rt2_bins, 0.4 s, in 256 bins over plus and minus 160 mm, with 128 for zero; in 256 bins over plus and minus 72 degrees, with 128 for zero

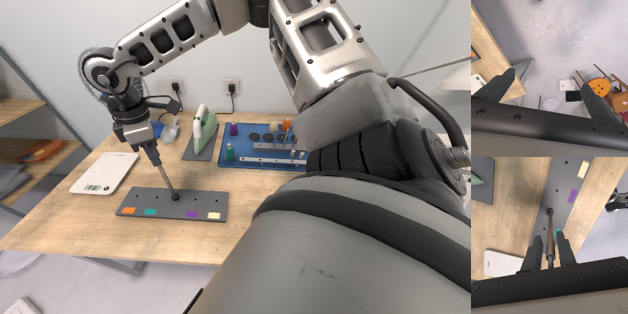R 440 -157 225, 0 0 -100, -92 39 0, 24. L 400 366 396, 0 0 -100, 0 100 0, 110. Base. Head -51 45. Camera 91 -63 520, 44 -55 -71, -78 -63 0

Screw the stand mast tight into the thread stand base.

0 128 128 128 128 128 149 199 128 128 128 128 128 128 0 128 128 128 128 128
